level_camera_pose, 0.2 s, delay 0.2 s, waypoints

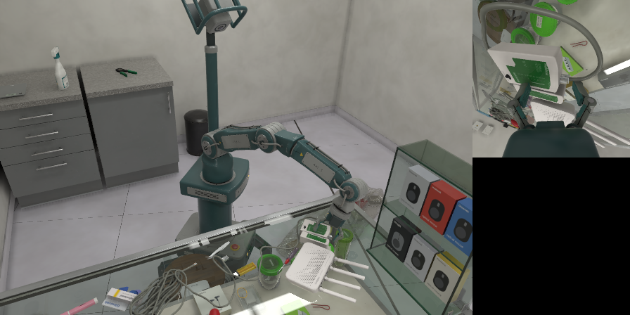R 306 913 950, -34 94 -3, 87 30 -39, 64. Base. Camera 937, 0 53 85, 100 0 0
R577728487466594497587530461064 B500500500

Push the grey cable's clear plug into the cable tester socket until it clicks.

R577729488467594498587530461064
